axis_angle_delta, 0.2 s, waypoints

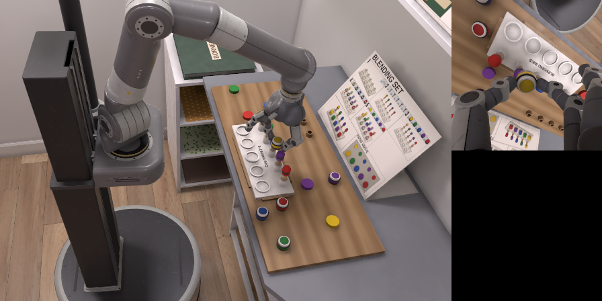R 507 -47 163, -2 3 -100, -59 80 4, 32, tips 0 -29 175, 30 94 177, 0 26 178, -30 95 177. Base. Camera 179 -943 1098, 13 67 -73, 99 -12 7

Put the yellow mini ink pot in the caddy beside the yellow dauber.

position: -1.9 5.0 -0.4; rotation: 0.00 0.00 1.00 1.0; gripper: 1.7; thumb: 0.0 1.7 -0.5; index: 0.0 0.0 0.0; middle: 0.0 -2.5 -0.9; ring: 0.0 0.0 0.0
base: 0.0 0.0 0.0
